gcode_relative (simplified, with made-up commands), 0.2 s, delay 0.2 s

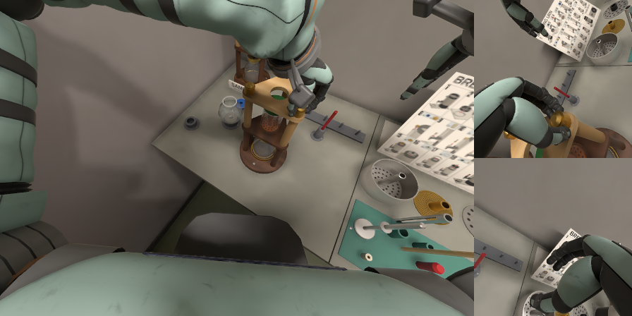R 410 -313 1111, 0 0 -100, 65 -76 0, 45, tips 12 11 104, 20 68 105, 6 68 105. L 374 -105 1079, 0 0 -100, -51 86 0, 18, tips 13 -23 104, 20 -54 105, 6 -54 105. Base. Head 4 55. Camera 140 3 1322, 43 4 -90, 7 -100 -1

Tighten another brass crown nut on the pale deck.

T1 G91 G1 X0.3 Y0.0 Z-0.1 A0.0 B0.0 C0.0 S45.3
T2 G91 G1 X0.2 Y0.9 Z-0.3 A0.1 B0.0 C-4.8 S0.6
T2 M100 (thumb) 0.2 -1.0 -0.3
T2 M100 (index) -0.1 0.9 -0.2
T2 M100 (middle) -0.9 1.2 -0.1
